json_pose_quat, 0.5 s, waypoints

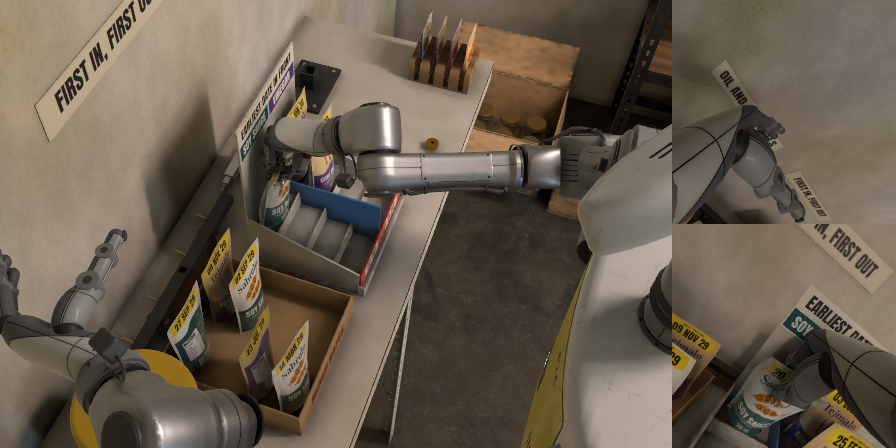R 631 -413 212, 36 0 -93, 93 1 36, 0, tips 17 39 135, 25 53 135, 7 53 136, -11 52 131. L 620 92 640, 43 -90 2, -88 -42 24, 104, tips 9 10 133, 25 -112 135, 7 -113 135, -11 -113 131. Base. Camera 199 435 1294, 21 -57 -79, -94 -35 0
{"right": {"position": [0.631, -0.413, 0.212], "rotation": [0.130, 0.693, 0.697, 0.128], "gripper": 0.000, "thumb": [0.017, 0.039, 0.135], "index": [0.025, 0.053, 0.135], "middle": [0.007, 0.053, 0.136], "ring": [-0.011, 0.052, 0.131]}, "left": {"position": [0.620, 0.092, 0.640], "rotation": [0.452, 0.633, -0.297, 0.554], "gripper": 0.104, "thumb": [0.009, 0.010, 0.133], "index": [0.025, -0.112, 0.135], "middle": [0.007, -0.113, 0.135], "ring": [-0.011, -0.113, 0.131]}, "base": [0.000, 0.000, 0.000]}

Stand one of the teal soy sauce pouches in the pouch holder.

{"right": {"position": [0.631, -0.413, 0.224], "rotation": [0.125, 0.696, 0.696, 0.123], "thumb": [0.018, 0.048, 0.132], "index": [0.024, 0.048, 0.134], "middle": [0.007, 0.050, 0.135]}, "base": [0.000, 0.000, 0.001]}
